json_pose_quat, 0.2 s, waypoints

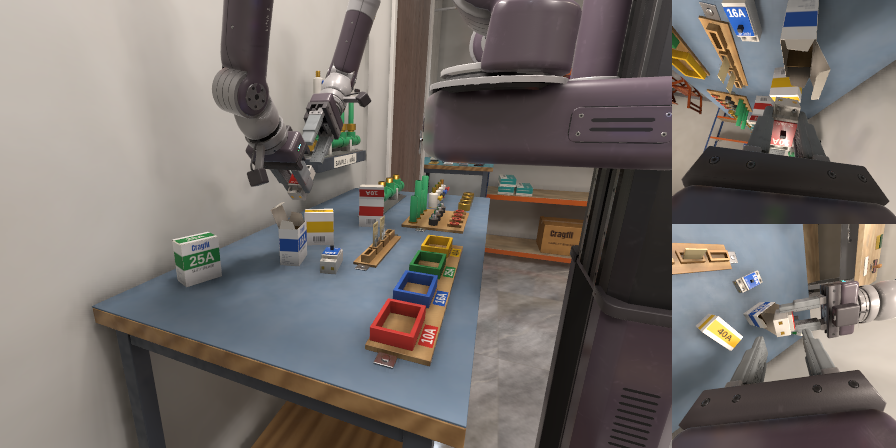R 409 -63 1069, -1 71 -70, 0 70 71, 50. L 404 11 1007, -1 -70 -71, 100 0 -1, 31. Base. Camera 56 610 1121, 39 -88 -28, -91 -41 0
{"right": {"position": [0.409, -0.063, 1.069], "rotation": [0.005, 0.000, -0.922, -0.387], "gripper": 0.050}, "left": {"position": [0.404, 0.011, 1.007], "rotation": [0.265, 0.653, 0.656, -0.271], "gripper": 0.031}, "base": [0.000, 0.000, 0.000]}

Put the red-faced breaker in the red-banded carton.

{"right": {"position": [0.408, -0.056, 1.060], "rotation": [0.000, 0.006, -0.923, -0.385]}, "left": {"position": [0.405, 0.011, 1.007], "gripper": 0.026}}
